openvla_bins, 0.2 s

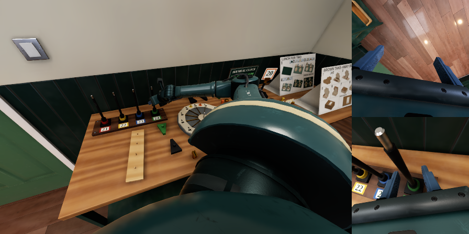R -137 -97 736, -54 8 84, 74 -43 52, 48. L -473 396 -29, -1 77 64, -50 55 -66, 110. Base. Head -53 40. Camera 505, 0 -77 -64

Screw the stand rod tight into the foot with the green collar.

128 146 142 130 127 129 111 128 128 128 128 128 128 255 128 128 128 128 128
